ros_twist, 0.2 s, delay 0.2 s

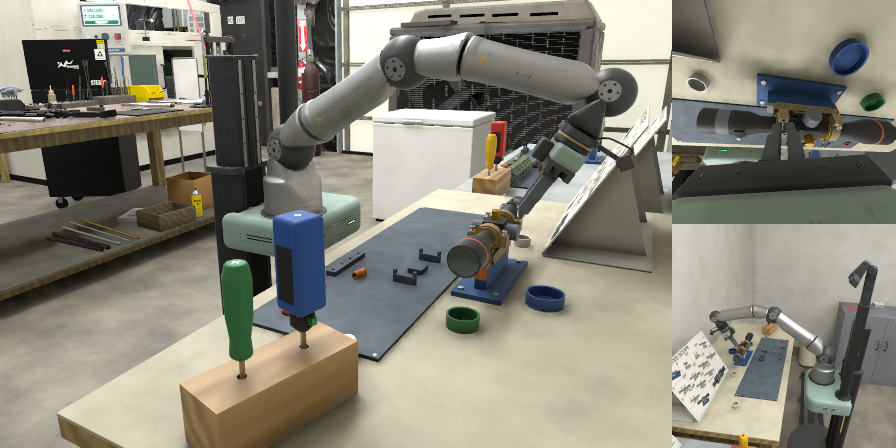R 612 -105 126, -49 -13 -86, 25 -97 0, 8. Base. Camera 783 -1063 378, -48 82 -30, 87 50 -2

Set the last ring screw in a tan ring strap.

twist: {linear: {x: -0.001, y: -0.001, z: -0.025}, angular: {x: 0.00, y: 0.00, z: 0.00}}
gripper: {position: 0.000}
cmd_vel: {linear: {x: 0.000, y: 0.000}, angular: {z: 0.00}}
